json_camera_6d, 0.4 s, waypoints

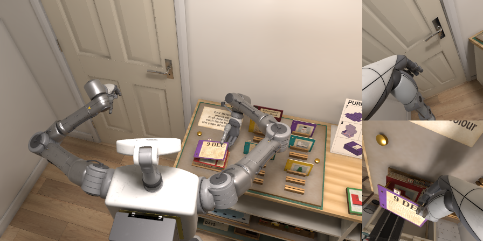R 212 115 1699, -53 73 -44, 22 62 76, 0, tips 18 45 134, 24 59 135, 6 58 135, -11 60 131. L -334 -91 1686, 6 63 78, -15 77 -61, 104, tips 9 10 133, 25 -112 135, 7 -113 135, -11 -113 131. Base. Camera 1523, -6 -63 -78
{"right": {"position": [0.212, 0.115, 1.699], "rotation": [-0.822, -0.302, 0.483, 0.217, 0.619, 0.755], "gripper": 0.000, "thumb": [0.018, 0.045, 0.134], "index": [0.024, 0.059, 0.135], "middle": [0.006, 0.058, 0.135], "ring": [-0.011, 0.060, 0.131]}, "left": {"position": [-0.334, -0.091, 1.686], "rotation": [0.987, 0.078, -0.144, -0.151, 0.775, -0.614], "gripper": 0.104, "thumb": [0.009, 0.010, 0.133], "index": [0.025, -0.112, 0.135], "middle": [0.007, -0.113, 0.135], "ring": [-0.011, -0.113, 0.131]}, "base": [0.000, 0.000, 0.000]}

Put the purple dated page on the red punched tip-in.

{"right": {"position": [0.212, 0.124, 1.710], "rotation": [-0.817, -0.309, 0.487, 0.220, 0.614, 0.758], "gripper": 0.000, "thumb": [0.021, 0.066, 0.125], "index": [0.023, 0.047, 0.131], "middle": [0.006, 0.053, 0.133], "ring": [-0.011, 0.060, 0.131]}, "left": {"position": [-0.334, -0.091, 1.686], "rotation": [0.987, 0.078, -0.143, -0.151, 0.775, -0.614], "gripper": 0.104, "thumb": [0.009, 0.010, 0.133], "index": [0.025, -0.112, 0.135], "middle": [0.007, -0.113, 0.135], "ring": [-0.011, -0.113, 0.131]}, "base": [0.000, 0.000, 0.000]}
